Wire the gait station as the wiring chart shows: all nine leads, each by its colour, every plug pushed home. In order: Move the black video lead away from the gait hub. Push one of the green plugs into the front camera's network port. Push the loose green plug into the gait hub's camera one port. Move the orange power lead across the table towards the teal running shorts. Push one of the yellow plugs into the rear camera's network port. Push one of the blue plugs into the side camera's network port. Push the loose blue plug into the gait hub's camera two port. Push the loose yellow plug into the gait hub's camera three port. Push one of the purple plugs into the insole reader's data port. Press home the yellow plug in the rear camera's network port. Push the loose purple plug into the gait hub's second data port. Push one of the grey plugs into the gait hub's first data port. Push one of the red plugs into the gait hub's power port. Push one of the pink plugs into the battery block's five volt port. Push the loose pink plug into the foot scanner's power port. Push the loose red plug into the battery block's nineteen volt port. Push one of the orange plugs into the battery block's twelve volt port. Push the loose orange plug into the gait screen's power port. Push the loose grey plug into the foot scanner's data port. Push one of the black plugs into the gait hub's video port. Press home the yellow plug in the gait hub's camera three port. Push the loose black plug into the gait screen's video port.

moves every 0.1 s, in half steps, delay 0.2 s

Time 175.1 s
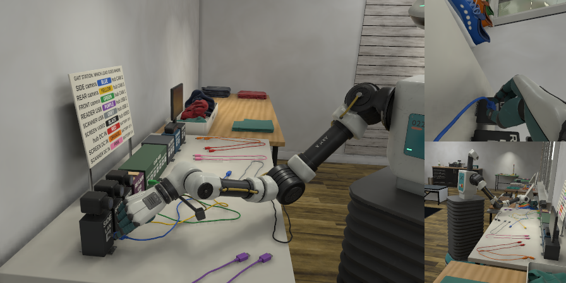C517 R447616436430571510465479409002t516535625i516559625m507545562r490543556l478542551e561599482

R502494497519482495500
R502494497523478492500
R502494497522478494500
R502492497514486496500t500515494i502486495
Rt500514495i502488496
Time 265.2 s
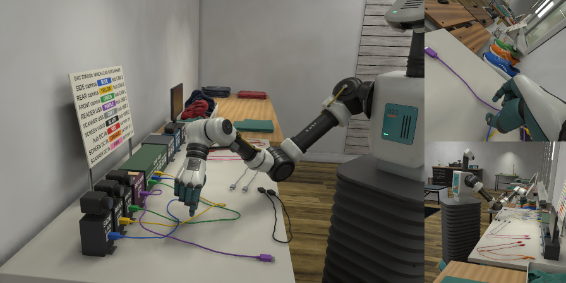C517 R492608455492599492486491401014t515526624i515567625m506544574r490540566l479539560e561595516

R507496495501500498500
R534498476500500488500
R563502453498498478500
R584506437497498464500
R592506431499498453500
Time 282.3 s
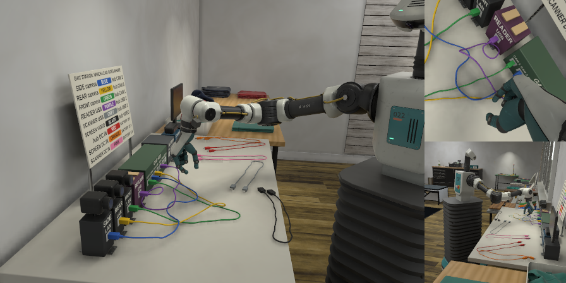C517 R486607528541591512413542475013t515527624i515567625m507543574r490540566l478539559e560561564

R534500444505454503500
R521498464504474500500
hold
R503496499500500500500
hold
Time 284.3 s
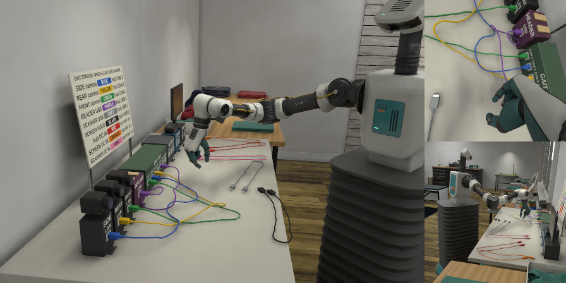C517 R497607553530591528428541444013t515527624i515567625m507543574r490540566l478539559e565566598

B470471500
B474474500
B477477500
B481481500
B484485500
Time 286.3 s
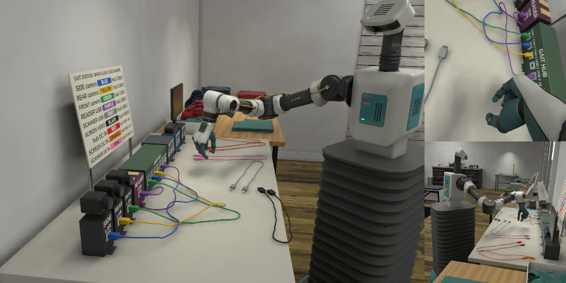C517 R504608573517592535441538428013t515527624i515567625m507543574r490540566l478539559e569569625

R531500458498432512500
R531500458496432511500
R531498458493432512500
R530500460491432511500
R529500461488432509500
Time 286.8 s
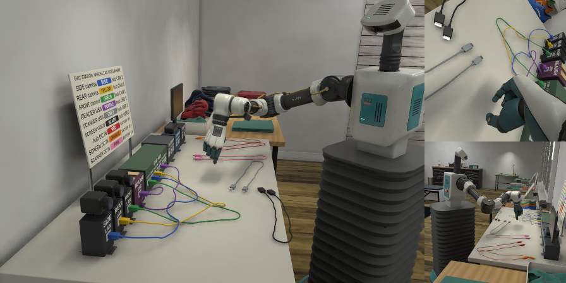C517 R511609562483593533491532406013t515527624i515567625m507543574r490540566l478539559e571565628

R526500462484432507500
R525500464481434505500
R524500465476436505500
R523500467474438506500
R522502469471442506500
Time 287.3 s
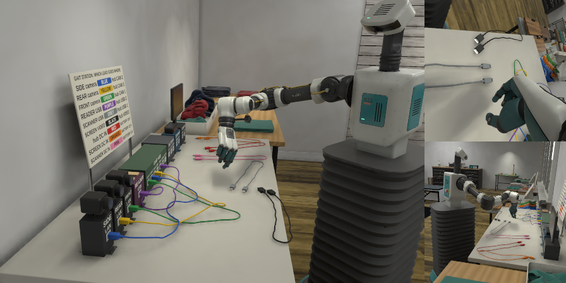C517 R516610552466594506541521411013t515527624i515567625m507543574r490540566l478539559e570559631

R521504471468446507500
R521508471466448511500
R521512471465452512500
R520518472465456512500
R519524479468460512500
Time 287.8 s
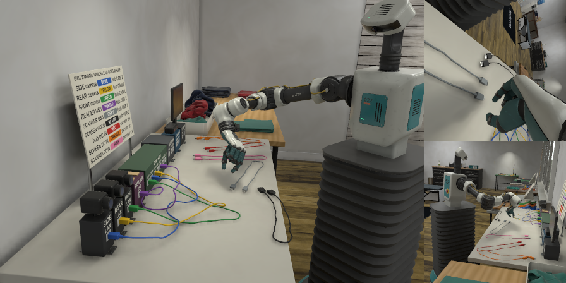C517 R522612542467585459581504442013t515527624i515567625m507543574r490540566l478539559e571560631

R514532487477468508500
R508532498489480503500
R504520500497490501500
hold
hold
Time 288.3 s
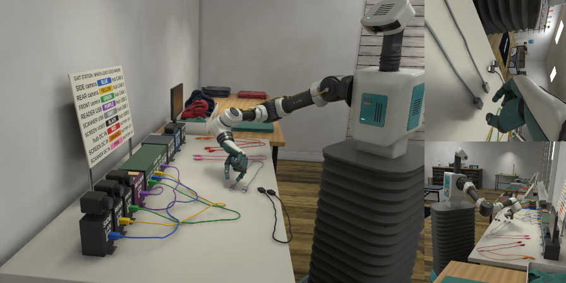C517 R525619538475574438593500463013t515527624i515567625m507543574r490540566l478539559e573572626

hold
hold
hold
R502498501
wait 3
R504504500
R505512503500498500500
R505520503
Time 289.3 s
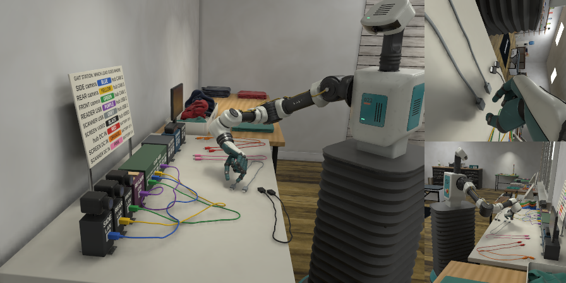C517 R525619538475574438593500463013t515527624i515567625m507543574r490540566l478539559e573573626

R506524501500498500500
R504522500
R503516499
R503506499
R503500499
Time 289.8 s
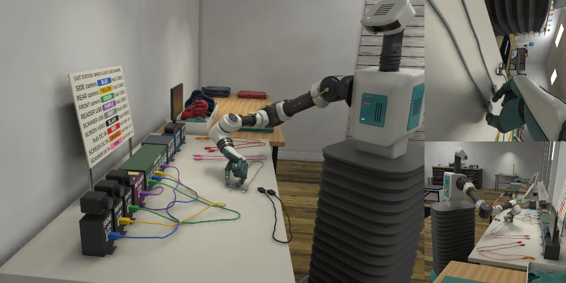C517 R526625539476574437594500465013t515527624i515567625m507543574r490540566l478539559e575578624

hold
hold
Rt501505500i500496500
R503498499
Rt500505500i500495500
Rt500504500i500495500
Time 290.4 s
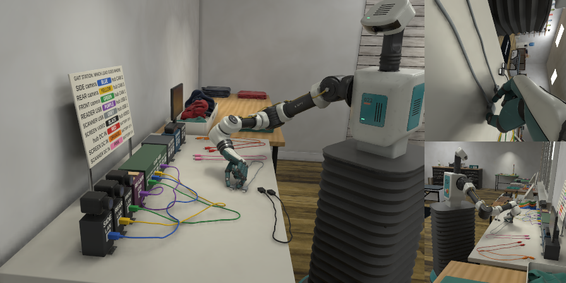C517 R526626539476574437593500465009t515530624i515564625m507543574r490540566l478539559e575579624

Rt500504500i500495500
R500498500t501504500i501494500
Rt501506498i501493498
Rt502517494i503482493m500500497r500500497l501500498
Rt503527488i505472486
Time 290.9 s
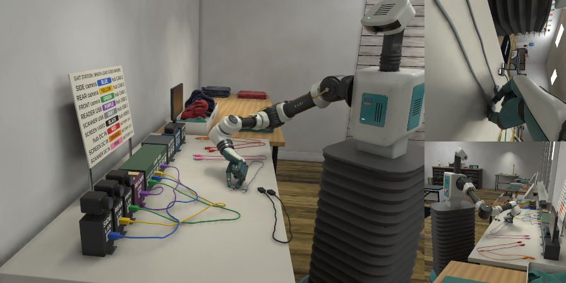C517 R526626539476574437594500465005t515533625i515561626m507543574r490540566l478539559e575579624

Rt503529487i506471485m500500497r500500497l501500497
R501484498500504500500t503530487i506470486m500500497r500500497
R500460500500510500500m500500497r500500497l500500498
R487436502505518499500t504526489i505473488m500500497r500500497l500500498
R462428506513528494500t503518494i504481493m500500497r500500497l500500498
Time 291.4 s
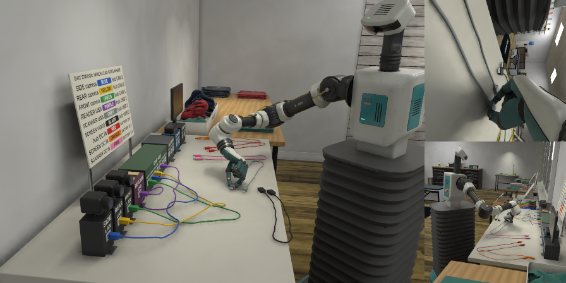C517 R526624539475574438593500463002t514534624i516560625m507544570r490540562l479540556e575578624

R435442509514542492500t502513496i502486495m500500497l500501498
R411464514511556497500m500500497r500501497l500501498
R401484517508562502500t503515495i501484494m500500497l500501498
R397494519506566506500t503519493i503482493l500501498
R398500518502568508500t503522492i504479491m500501498r499501499
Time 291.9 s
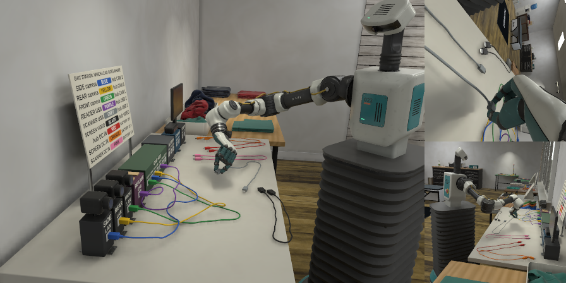C517 R510611543459581457573502432003t515533624i516560626m507544565r490540558l479541553e571565628

R399500516499566511500t503525490i504476489l500501499
R399502516496566511500t504527488i505473487r499501499
R399504516494564510500t504530487i504471486r500502499
R409512515494558510500t505530487
R422520511495548509500
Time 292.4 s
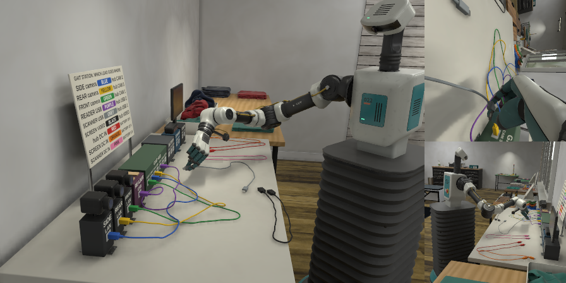C517 R478612549437577492517503401003t515534624i516559625m507545563r490542556l478542551e571582616

R440520505496534507500
R455514502500520504500
R471506502501510503500
hold
R500498500t504523491i503478490m500501499
